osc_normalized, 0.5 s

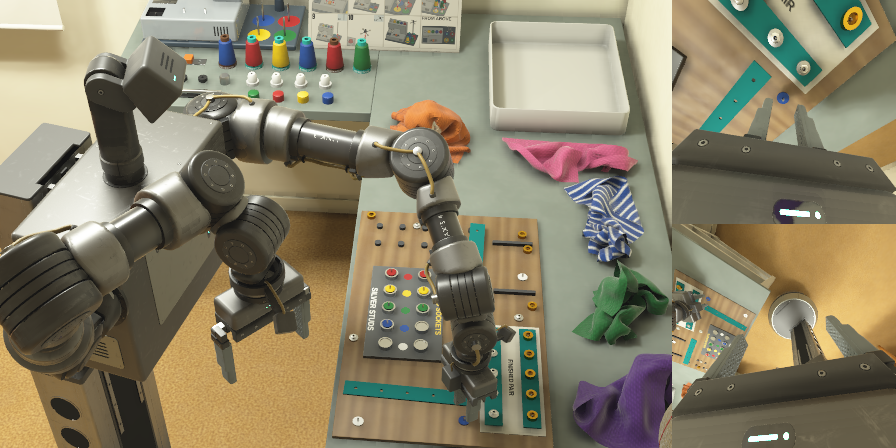R 372 -212 456, 0 0 -100, -50 -86 0, 110. L 590 97 54, 0 0 -100, 70 -72 0, 32. Base. Camera 790 -994 1452, -28 70 -66, 94 35 -3

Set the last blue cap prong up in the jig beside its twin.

[0.000, 0.000, 0.000, 0.000, 0.000, 0.000, -1.00, -0.008, 0.005, -0.184, 0.000, 0.000, 0.000, 0.42, 0.000, 0.000, 0.000]
